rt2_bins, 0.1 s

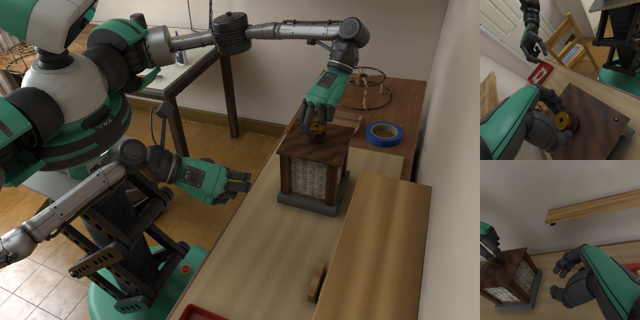R 483 -14 1033, 20 74 -64, 97 -26 1, 20, tips 15 30 124, 24 64 125, 7 64 125, -10 40 66, -22 39 59. L 583 220 1028, 1 0 -100, 38 93 0, 39, tips 15 -20 124, 24 -74 125, 6 -74 125, -10 -42 59, -21 -39 54. Base. Camera 771 -497 1533, -39 67 -63, 90 43 -10

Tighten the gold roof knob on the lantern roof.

0 128 128 128 128 128 128 202 128 128 128 128 128 128 128 128 128 128 128 128 128 128 128 128 128 128 128 128 159 150 128 128 128 128 128 128 129 128 128 128 128 128 128 128 128 128 128 128
